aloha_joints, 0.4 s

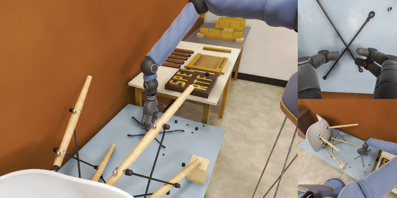R joints 89 64 -129 101 -51 -8 63, 611 -536 70, 0 0 -100, 47 88 0, 40, tips 0 -32 158, 15 30 160, -15 30 160. Torso joints 747. Base. Camera 681 533 889, -5 -86 -51, -100 6 0
[1.549, 1.116, -2.245, 1.758, -0.889, -0.131, 1.092, 0.26, 0.000, -0.032, 0.158, 0.015, 0.030, 0.160, -0.015, 0.030, 0.160, 0.747, 0.000, 0.000, 0.000]

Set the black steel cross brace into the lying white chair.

[1.374, 1.087, -2.126, 1.669, -0.851, -0.157, 1.033, 0.26, 0.000, -0.031, 0.158, 0.015, 0.031, 0.160, -0.015, 0.031, 0.160, 0.749, 0.000, 0.000, 0.000]
